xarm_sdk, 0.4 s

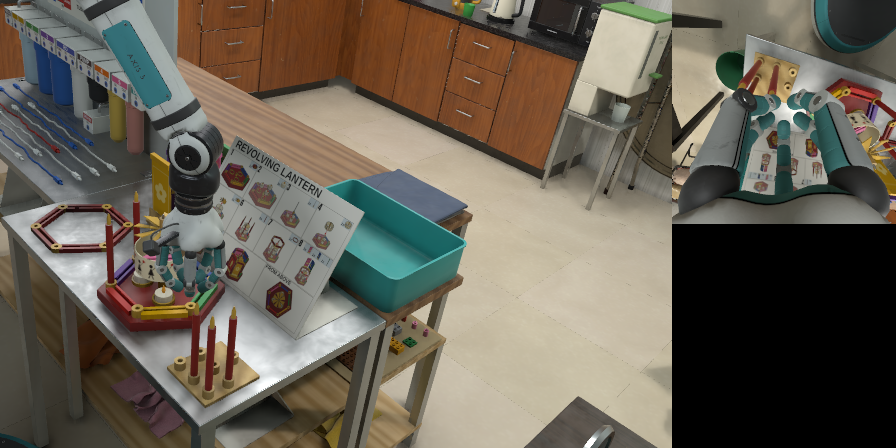R 342 -432 1024, 0 0 -100, 67 74 0, 24, tips 0 -20 147, 19 -6 147, 12 17 146, -12 16 147, -19 -6 147. Base. Camera -258 -1159 1715, 70 51 -50, 65 -75 14
arm.set_servo_cartesian([341.7, -432.2, 1024.2, 179.8, -0.1, 138.1])
arm.set_gripper_position(130)
arm.move_thumb(0.0, -20.3, 146.7)
arm.move_index(19.0, -6.3, 147.0)
arm.move_middle(11.9, 16.5, 146.2)
arm.move_ring(-11.7, 15.7, 146.9)
arm.move_little(-18.9, -6.5, 146.8)
base.move(0.0, 0.0, 0.0)

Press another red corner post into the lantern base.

arm.set_servo_cartesian([340.1, -451.9, 1015.1, 179.9, -0.1, 138.5])
arm.move_index(18.9, -6.3, 147.1)
arm.move_middle(12.1, 16.8, 146.6)
arm.move_ring(-11.5, 15.7, 146.9)
arm.move_little(-18.9, -6.3, 146.0)
